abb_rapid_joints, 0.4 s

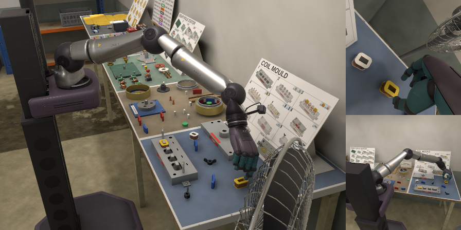R joints 31 78 -42 44 8 44 42, 497 -577 55, -20 -1 -98, 7 -100 0, 22, tips 15 21 124, 15 73 125, 7 44 74, -10 40 66, -21 39 59. Torso joints 694. Base. Camera 46 -1335 706, 26 85 -46, 95 -32 -4
MoveAbsJ [31.0,77.7,-41.9,43.7,8.5,44.4,42.1], vmax, fine, tool0;
g_MoveTo 22.4;
Set_thumb [15.0,20.9,123.9];
Set_index [15.2,72.7,125.1];
Set_middle [6.6,43.9,74.0];
Set_ring [-9.7,40.4,65.9];
Set_little [-21.4,39.2,59.1];
Set_torso [693.6];
Set_base [0.0,0.0,0.0];

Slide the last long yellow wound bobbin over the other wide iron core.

MoveAbsJ [31.1,79.0,-41.9,43.1,8.5,43.9,42.9], vmax, fine, tool0;
g_MoveTo 22.8;
Set_thumb [15.3,20.2,124.0];
Set_index [15.2,72.9,125.2];
Set_middle [6.6,43.3,73.3];
Set_ring [-9.8,39.9,65.5];
Set_little [-20.8,39.4,58.3];
Set_base [0.0,0.1,0.0];
